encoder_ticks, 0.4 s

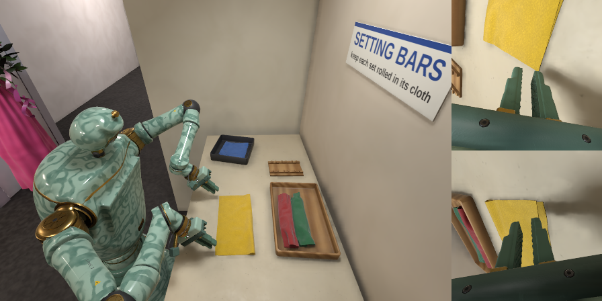R joints 103 43 -100 136 73 -104 38, 499 -143 53, 67 3 -75, -75 -2 -67, 13. L joints 125 30 -122 137 -161 94 1, 485 128 54, 66 3 -75, -75 -4 -66, 13. Torso joints 226. Base. Camera 616 -607 786, -8 82 -57, 100 5 -5
3215,2542,912,3598,2876,870,2485,13,3468,2392,659,3602,219,3112,2060,13,226,0,0,2048

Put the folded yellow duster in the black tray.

3228,2531,942,3562,2951,875,2567,19,3442,2411,758,3487,412,3078,2028,19,226,0,0,2048
